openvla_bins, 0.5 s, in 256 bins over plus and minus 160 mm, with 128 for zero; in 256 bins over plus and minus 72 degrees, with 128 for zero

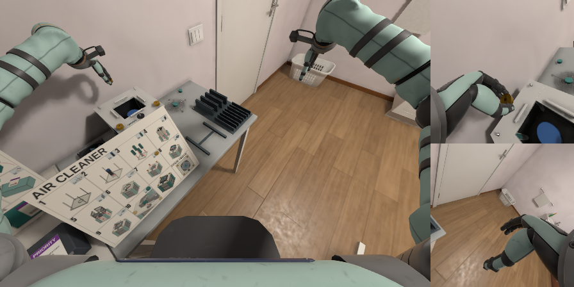R 322 -258 536, 0 59 80, 54 -68 50, 69, tips 12 -2 104, 18 80 105, 3 80 105. L -425 -253 590, 17 48 86, 51 71 -49, 18, tips 13 -22 104, 18 -53 106, 4 -52 105. Base. Head 0 52. Camera 620, 0 -57 -82

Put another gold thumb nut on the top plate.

128 128 128 128 128 128 217 128 128 128 128 128 128 128 128 128 106 148 130 128 128 128 10 128 128 128 128 128 128 128 128 128 128 128 128 128 128
